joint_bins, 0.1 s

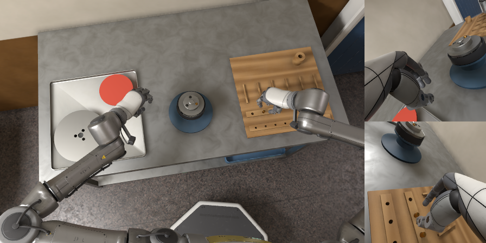R joints 76 63 -70 121 80 -51 20, 608 -105 56, 0 0 -100, 53 85 0, 14, tips 15 29 134, 16 73 136, 7 47 80, -11 43 71. L joints 37 105 -48 133 56 -20 45, 571 359 114, 31 -16 -94, -84 43 -34, 22, tips 15 -32 134, 25 -70 136, 6 -69 136, -11 -70 131. Torso joints 543. Base. Camera 198 177 1138, 29 4 -95, 7 -100 -2

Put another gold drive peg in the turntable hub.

128 128 128 128 128 128 128 35 128 128 128 128 128 128 128 128 128 128 128 128 128 128 128 128 128 128 128 53 128 128 128 128 128 128 128 128 128 128 128 128 128 128 128 128
